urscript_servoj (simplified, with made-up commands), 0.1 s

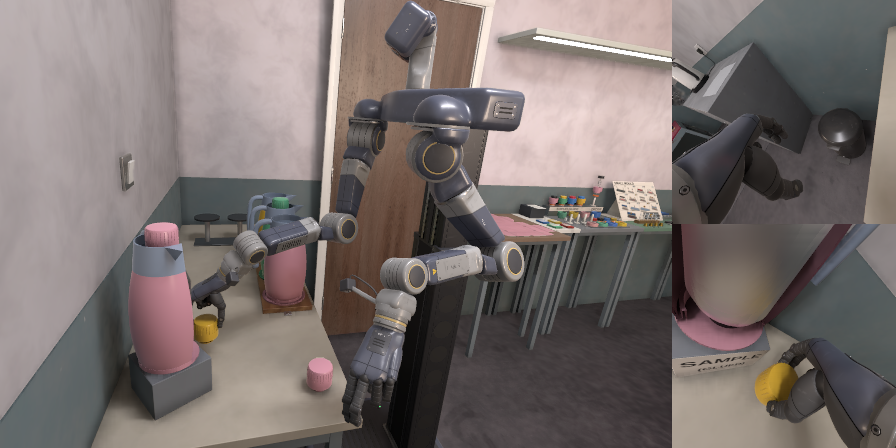R joints -44 32 21 54 -36 -57 46, 563 29 93, 0 0 -100, 99 -17 0, 53, tips 15 11 125, 24 78 126, 6 79 125, -10 42 56, -22 42 51. L joints -17 -36 42 119 4 -59 34, 269 418 150, -1 0 -100, -67 -74 1, 67, tips 15 -6 124, 24 -87 125, 7 -87 125, -10 -41 65, -22 -39 59. Torso joints 690. Base. Camera 490 903 635, -27 -92 -29, -96 26 8
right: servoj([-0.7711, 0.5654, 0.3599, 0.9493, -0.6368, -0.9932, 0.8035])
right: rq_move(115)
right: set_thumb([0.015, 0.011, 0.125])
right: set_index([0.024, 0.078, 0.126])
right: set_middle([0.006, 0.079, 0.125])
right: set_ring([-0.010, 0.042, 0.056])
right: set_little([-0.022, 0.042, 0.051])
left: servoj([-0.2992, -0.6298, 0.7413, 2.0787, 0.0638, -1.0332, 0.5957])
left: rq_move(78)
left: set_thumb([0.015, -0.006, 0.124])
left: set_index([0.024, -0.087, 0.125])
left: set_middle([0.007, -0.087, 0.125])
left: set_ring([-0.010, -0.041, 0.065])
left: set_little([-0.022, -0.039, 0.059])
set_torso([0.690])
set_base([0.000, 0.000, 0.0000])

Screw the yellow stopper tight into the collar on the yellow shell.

right: servoj([-0.8261, 0.5140, 0.3878, 1.0260, -0.6338, -1.0234, 0.8086])
right: rq_move(154)
right: set_thumb([0.017, 0.038, 0.120])
right: set_index([0.023, 0.064, 0.123])
right: set_middle([0.006, 0.066, 0.122])
right: set_ring([-0.010, 0.043, 0.056])
right: set_little([-0.021, 0.042, 0.051])
left: servoj([-0.3009, -0.6269, 0.7425, 2.0773, 0.0627, -1.0347, 0.5952])
left: set_index([0.024, -0.088, 0.125])
left: set_little([-0.021, -0.039, 0.059])
set_base([0.000, 0.000, -0.0001])
